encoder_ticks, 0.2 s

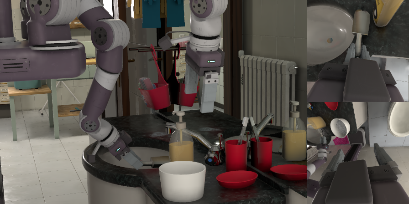R joints 40 33 18 100 19 41 -56, 361 -383 1183, 0 28 -96, 0 -96 -28, 94. L joints -52 83 37 87 46 -60 9, 324 79 903, 67 16 -72, -3 -97 -23, 21. Torso joints 989. Camera -69 -1475 1377, 28 95 -17, 96 -29 -3
2506,2426,2248,3187,2259,2518,1416,94,1458,2991,2475,3041,2575,1368,2155,21,989

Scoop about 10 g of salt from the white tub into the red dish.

2506,2426,2249,3188,2259,2517,1416,94,1495,2918,2493,3113,2521,1383,2163,0,989
